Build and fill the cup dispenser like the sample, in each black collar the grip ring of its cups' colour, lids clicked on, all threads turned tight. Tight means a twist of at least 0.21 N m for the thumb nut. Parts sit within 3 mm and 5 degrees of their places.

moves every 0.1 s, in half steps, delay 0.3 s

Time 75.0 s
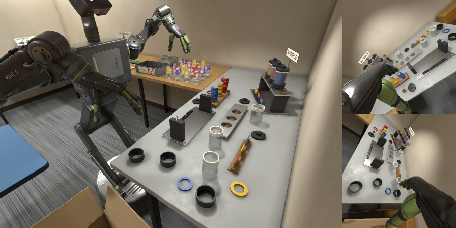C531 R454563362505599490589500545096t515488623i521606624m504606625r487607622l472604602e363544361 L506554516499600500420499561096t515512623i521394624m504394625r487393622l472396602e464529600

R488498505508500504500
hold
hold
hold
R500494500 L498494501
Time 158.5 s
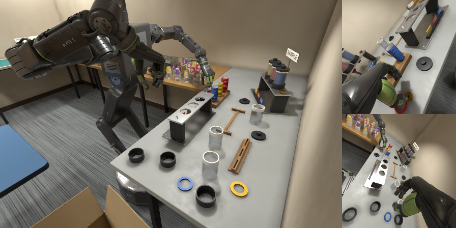C531 R481550383500600500580500560018t515530624i524563625m506563625r490540566l479539560e395526381 L555620544500600500460500592046t515484624i524422625m506423625r490460566l479461560e506541623

L498500501
hold
L498498501
hold
hold
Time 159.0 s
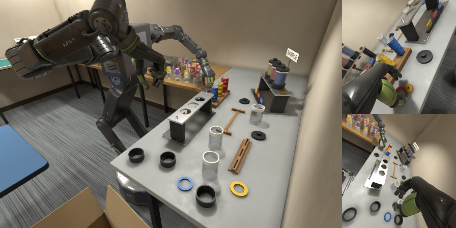C531 R481550383500600500580500560018t515530624i524563625m506563625r490540566l479539560e395526381 L556624546500600499460500592046t515484624i524422625m506423625r490460566l479461560e507542622

L494516499502500499500
L492534499
L493540498
L497538500
L497536503
L498530501
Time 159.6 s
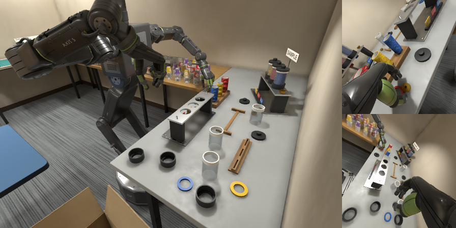C531 R481550383500600500580500560018t515530624i524563625m506563625r490540566l479539560e395526381 L555629546500600500460500592046t515484624i524422625m506423625r490460566l479461560e507544622

L498516501
hold
hold
Lt500495500i500504500m500505500
hold
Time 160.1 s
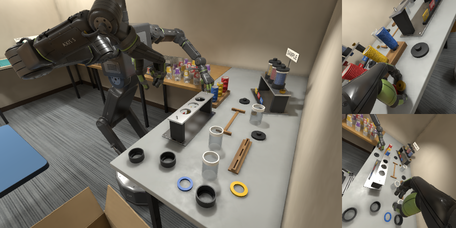C531 R481550383500600500580500560018t515530624i524563625m506563625r490540566l479539560e395526381 L555637546500600500460500592046t515484624i524422625m506423625r490460566l479461560e509548620

Lt500495500i500504500m500505500
Lt500496500i500504500m500505500
Lt500496500i500504500m500505500
Li500504500m500505500
Lt500496500i500504500m500505500
Lt499496500i500504500m500505500
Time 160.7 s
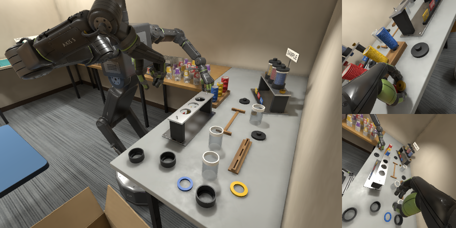C531 R481550383500600500580500560018t515530624i524563625m506563625r490540566l479539560e395526381 L555637546500600500460500592034t515478624i524428625m506430625r490460566l479461560e509548620

Li500504500m500505500
Lt499501500i500504500m500500499
Lt500501500i500504500m500499499
Li500504500
Lt500496499i499500500m500502500
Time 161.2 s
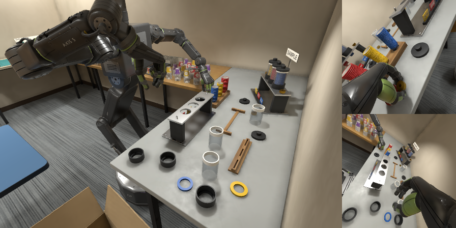C531 R481550383500600500580500560018t515530624i524563625m506563625r490540566l479539560e395526381 L555637546500600500460500592026t515475625i524434625m506435626r490460566l479461560e509548620

Lt501491498i499501499m500504499r500500498l500500499
Lt501492498r500500497l501500497
hold
Lt500493499i500503499r500500497
Lt500492499i500504499m500504499r500500497l500500498
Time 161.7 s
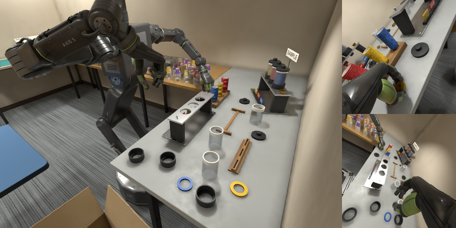C531 R481550383500600500580500560018t515530624i524563625m506563625r490540566l479539560e395526381 L555637546500600500460500592024t515474624i523435625m506435625r490460565l479461558e509548620

Ll500500498
L498494501r500500497l500500498
L499474498r500500497l501499498
L498448494
L493422480500496500500r500499498l500499498
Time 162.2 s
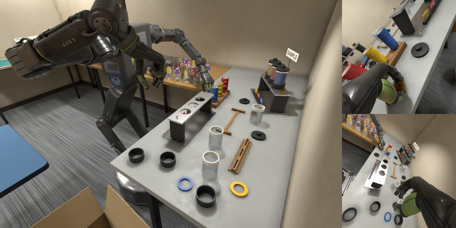C531 R481550383500600500580500560018t515530624i524563625m506563625r490540566l479539560e395526381 L555637546500600500460500592024t515474624i524436625m506435625r490460561l479461555e509548620

L491406464500490500500m500505498
L488404448500486500500t500491498r500499498l500499498
L486410439500486500500t500490497i499504499m499506497
L485414429497484500500t500489497i499505499m499506498r500499499l500499499
L484418425497482500500
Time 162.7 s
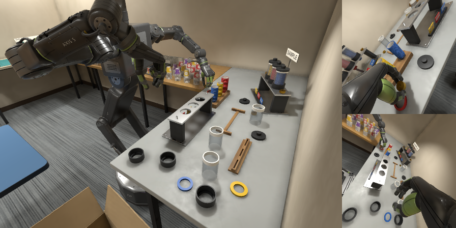C531 R481550383500600500580500560018t515530624i524563625m506563625r490540566l479539560e395526381 L554617538500600500455500589023t515474624i524436625m507435625r490459558l479459552e508542622

L483424420498482501500r499499499e548526458
L481430414498480501500
L480444407500478500500
L479460403500476500500
L478476396498476501500
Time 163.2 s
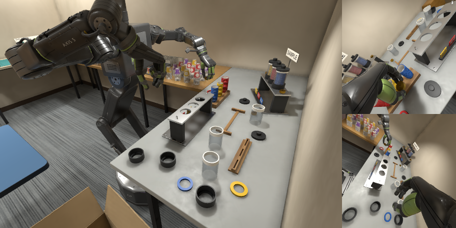C531 R481550383500600500580500560018t515530624i524563625m506563625r490540566l479539560e395526381 L550596517501600500441501581023t515474624i523436625m506435625r490458556l478458551e518548612

L478492396498476501500
L478506399500476500500r500499500
L480516410500478500500e530528379
L486530439500484500500t501491498i500503499
L493536472t501493498m500505498
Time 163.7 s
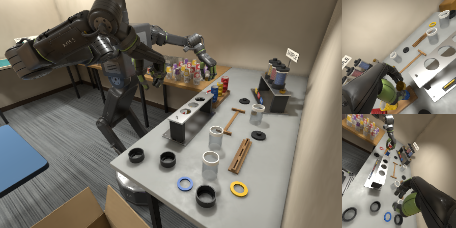C531 R481550383500600500580500560018t515530624i524563625m506563625r490540566l479539560e395526381 L546590492500600499426501567023t515474624i523436625m506435625r490458556l478458551e533558588

L496526495499498498500
L500510503
L500500503t500492499
hold
hold
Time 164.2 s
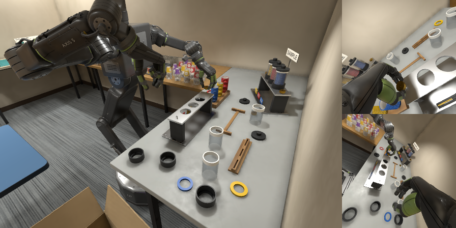C531 R481550383500600501580500560018t515530624i524563625m506563625r490540566l479539560e395526381 L544597481501600500420501560023t515474624i524436625m506435625r490458556l478458551e537565571

hold
hold
hold
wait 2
L499498506
hold
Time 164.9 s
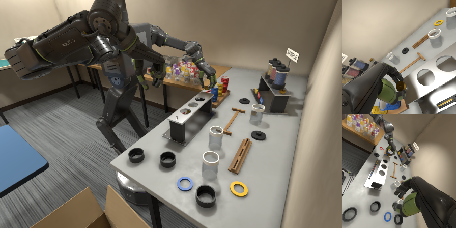C531 R481550383500600501580500560018t515530624i524563625m506563625r490540566l479539560e395526381 L544598481501600499420501560023t515474625i524436625m506435625r490458556l478458551e536565571

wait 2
L498504501503500500500
L498510501
L500512500503500497500
L498510501503500497500
L498508501
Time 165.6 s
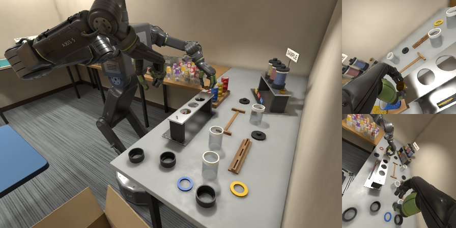C531 R481550383500600501580500560018t515530624i524563625m506563625r490540566l479539560e395526381 L544598481501600500420500560023t515474625i524436625m506435625r490458556l478458551e536565571

L500506503
L500504503
L498502504
hold
L497500503
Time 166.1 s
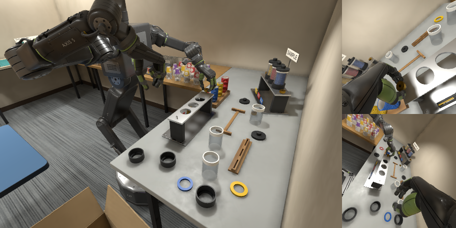C531 R481550383500600501580500560018t515530624i524563625m506563625r490540566l479539560e395526381 L544601481502600502420500560023t515474625i524436625m506435625r490458556l478458551e536567570

hold
L500502503
hold
hold
hold
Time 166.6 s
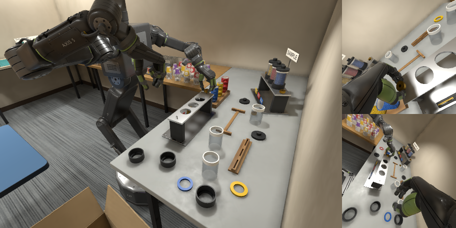C531 R481550383500600501580500560018t515530624i524563625m506563625r490540566l479539560e395526381 L544602481502600502420500560023t515474625i524436625m506435625r490458556l478458551e536567570

L500500503t500488497i499504499m500506498
L500502503t500486496i499505499m500507497
L500504503i499506499m500508497
L498504504
L499502506498500501500
L499500508495508504500t501485496i499507498m500509497
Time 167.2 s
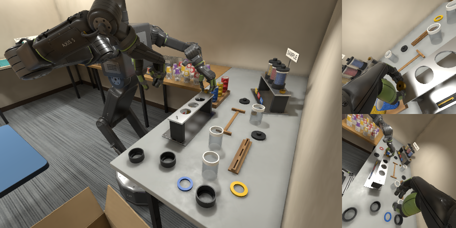C531 R481550383500600501580500560018t515530624i524563625m506563625r490540566l479539560e395526381 L544603481502600502420500560023t515473624i523436625m506435625r490458556l478458551e536567570

L498500507498544504500t501484496i499508498m499510497
L498502507500580503500t501482495i499509497m499511496
L499500506498594501500t500481495i499510497
L499500506498592501500
L499500506500588500500
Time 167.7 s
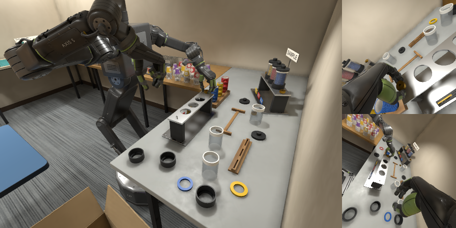C531 R481550383500600501580500560018t515530624i524563625m506563625r490540566l479539560e395526381 L544603481500600501429500570022t516473624i524436625m506435625r490458556l478458551e535566575

L501500504500588500500
L501500504498590501500
L501500504498592501500
L500500503498596501500
L500500503500602500500
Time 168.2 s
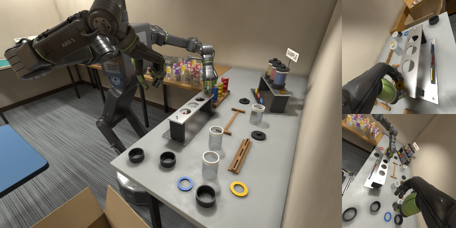C531 R481550383500600501580500560018t515530624i524563625m506563625r490540566l479539560e395526381 L543603481500600501512499599021t516472624i524436625m506435625r490458556l478458551e537560578

L500500503500604500500e516490409
L498498501500604500500
L498498501500606500500
L497500500500604500500e501476401
L496498501500604500500t498481494e502454405
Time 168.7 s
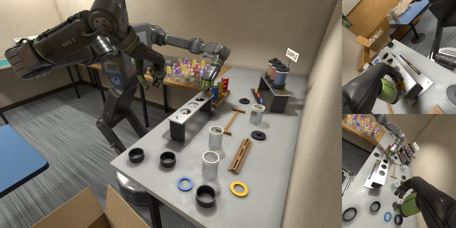C531 R481550383500600500580500560018t515530624i524563625m506563625r490540566l479539560e395526381 L544603481500600500586500551021t516472624i524436625m506435625r490458556l478458551e541558558

L496498501500602500500e501432413
L497498500500572500500
L497496500500530500500
hold
hold
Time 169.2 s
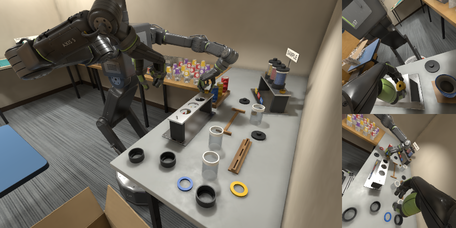C531 R481550383500600501580500560018t515530624i524563625m506563625r490540566l479539560e395526381 L544604481500600500592500461021t516473624i524437625m506436625r490458556l478458551e541547537

Lt498483495i498507498m500509497
Lt499493498i499503499m500504498
Lt500501500i500499500m500499500
Lt500503500i500497500m500497500
L497498500t500504500i500496500m500495500
Lt499507500i500490500m500491500r500501502l500502502
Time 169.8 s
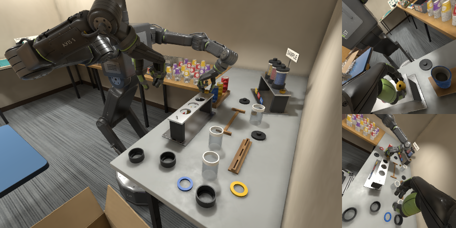C531 R481550383500600501580500560018t515530624i524563625m506563625r490540566l479539560e395526381 L544603482500600500590500456023t516474624i524436625m506436625r490458556l478458551e541547536

Lt499506500i500492500m500493500r500502506l501502503
Lt499503500l501502506
Lt499500500m501499500
Lr500500502
L498498504500498500500r500500502l500500502
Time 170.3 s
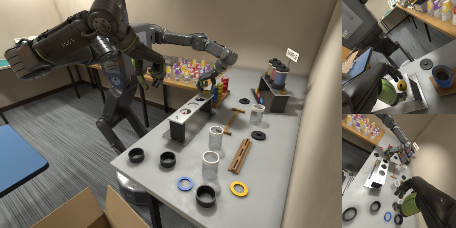C531 R481550383500600501580500560018t515530624i524563625m506563625r490540566l479539560e395526381 L544603481500600500590500456038t516481625i524427625m506427625r490459558l478460553e541547536

L498498504500464500500r500500502l500500502e505498525
L500500503500422500500r500500502
L500498503498402501500r500500502
L501498504498394501500e509510592
L500498503500394500500
